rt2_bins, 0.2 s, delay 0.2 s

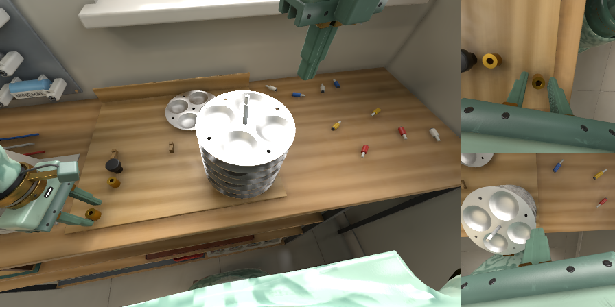R 417 -170 272, 0 0 -100, 17 -98 0, 0. L 344 265 37, -4 -20 -98, -99 17 0, 33. Base. Camera 180 -12 438, 54 -9 -84, -17 -99 0

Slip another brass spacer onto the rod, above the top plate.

0 128 128 128 128 128 128 255 128 128 128 128 128 128 177 128 128 128
